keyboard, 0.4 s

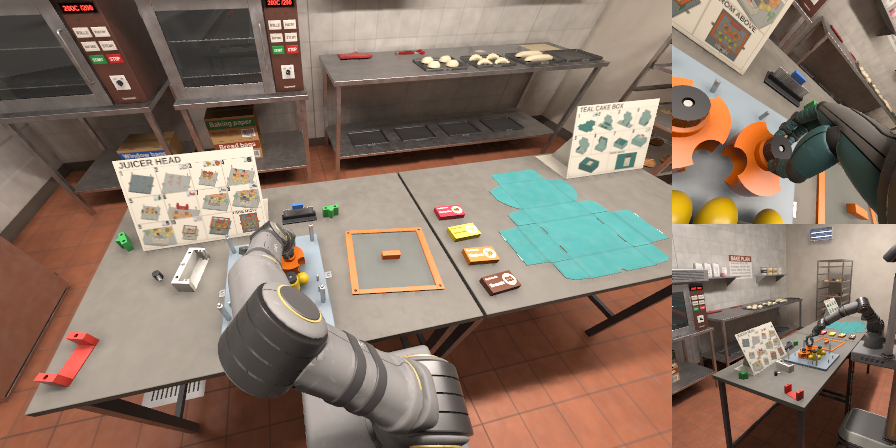R -143 620 464, 0 100 0, 13 0 99, 22, tips 9 23 104, 20 58 105, 4 59 105. Base. Head -12 47. Camera 712, 0 73 68, 100 0 0

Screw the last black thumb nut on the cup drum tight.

> a1 r2 z4 thumb -16 -31 13 index 3 19 6 middle 0 12 4
